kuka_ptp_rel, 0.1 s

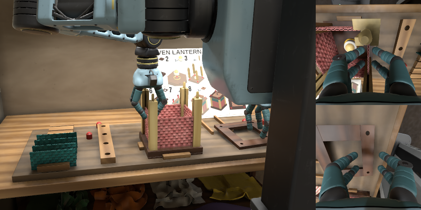R joints 102 34 -128 123 -101 58 79, 350 -113 69, 2 0 -100, -98 -19 -2, 46, tips 19 -31 131, 19 31 131, -19 31 131, -19 -31 131. L joints 91 67 -105 127 82 -78 -26, 378 230 130, 0 -2 -100, -5 100 -2, 15, tips 18 16 131, 19 -15 131, -19 -16 131, -19 15 131. Torso joints 732. Base. Camera -502 333 414, 95 -14 -28, -15 -99 0

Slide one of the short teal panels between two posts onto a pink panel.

L: PTP_REL {A1 0.75, A2 1.42, A3 0.74, A4 0.72, A5 0.99, A6 -1.09, A7 0.90}
L: GRIP(18.3)
L: SET_thumb({thumb_x 0.0, thumb_y 1.5, thumb_z 0.0})
L: SET_index({index_x 0.0, index_y -1.1, index_z 0.0})
L: SET_ring({ring_x 0.0, ring_y 0.9, ring_z 0.0})
